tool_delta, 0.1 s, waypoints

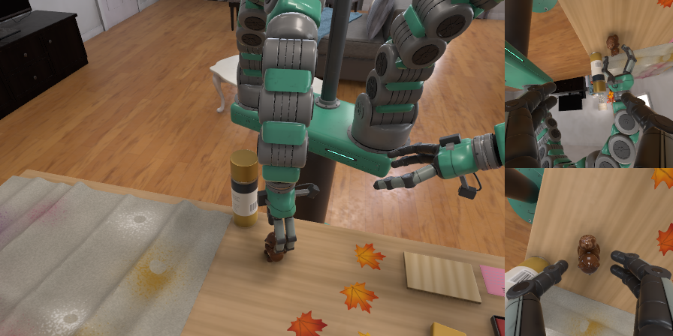R 56 608 510, 0 100 0, 24 0 -97, 62, tips 0 -40 145, 12 40 146, -12 40 146. L 271 434 521, -73 57 38, -53 -13 -84, 95, tips 0 57 145, 12 -56 147, -12 -56 147. Camera 1452, 0 63 77, 100 0 0

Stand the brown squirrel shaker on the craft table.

R500499531500500500488t500505500i500495500m500495500 L500500500501501501501t500500500i500500500m500500500
